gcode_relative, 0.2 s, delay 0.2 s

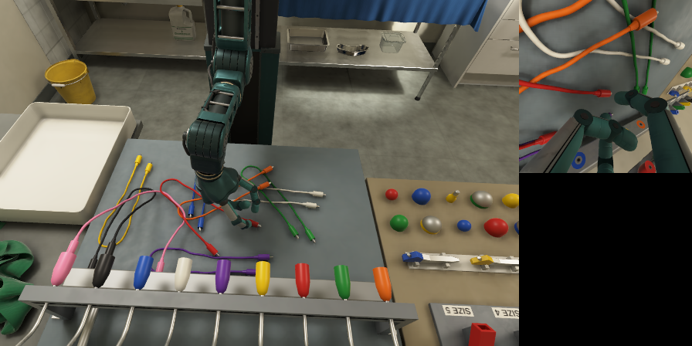R 426 41 901, 20 55 -81, 28 76 58, 35, tips 0 30 106, 20 12 152, -21 12 152. Base. Camera 780 68 1526, -61 0 -79, -3 100 3

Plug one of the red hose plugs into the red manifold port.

G91 G1 X-0.4 Y0.3 Z-7.0 A-0.1 B0.2 C-0.2 S34.7
